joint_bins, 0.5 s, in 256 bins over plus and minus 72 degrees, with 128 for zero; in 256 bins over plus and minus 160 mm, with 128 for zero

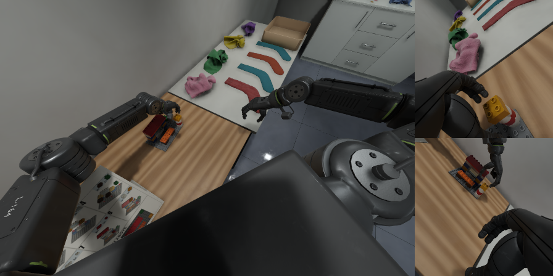R joints 93 104 -113 124 96 -40 -29, 362 -369 191, 0 0 -100, 76 65 0, 44, tips 12 11 104, 20 67 105, 6 68 105, -8 34 55, -18 32 50. L joints 69 7 -91 61 68 -40 10, 595 -84 104, -1 -1 -100, -66 75 0, 56, tips 13 -5 104, 20 -73 105, 5 -74 105, -8 -34 52, -18 -33 47. Torso joints 766. Base. Camera 114 -33 660, 45 -22 -86, -45 -90 0

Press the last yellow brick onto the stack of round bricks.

128 128 128 128 129 128 127 138 128 128 128 128 128 128 128 128 128 128 128 128 128 128 128 133 169 126 180 117 121 148 190 128 128 128 128 128 128 129 128 128 128 128 129 128 128 129 128 128 128 128
